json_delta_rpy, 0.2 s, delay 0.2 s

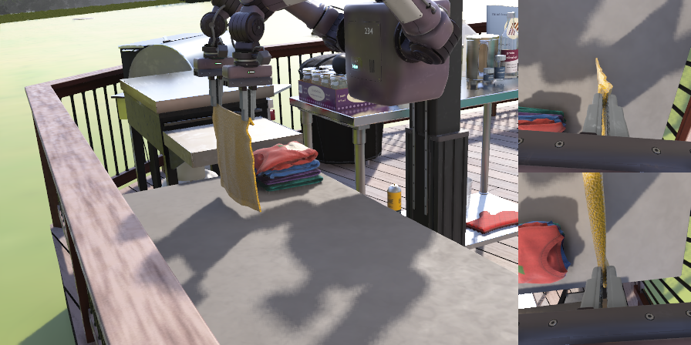R 540 -131 1076, 7 1 -100, 100 0 7, 5. L 541 105 1077, 7 1 -100, 100 -1 7, 5. Base. Camera 1049 1424 1375, -35 -89 -30, -92 39 -7

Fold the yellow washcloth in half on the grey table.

{"right": {"position": {"x": 0.4, "y": 1.1, "z": -0.1}, "grip": 0.06}, "left": {"position": {"x": 0.3, "y": 1.1, "z": -0.3}, "grip": 0.06}, "base": {"forward": -4.4, "left": 50.8, "turn_left": 0.0}}
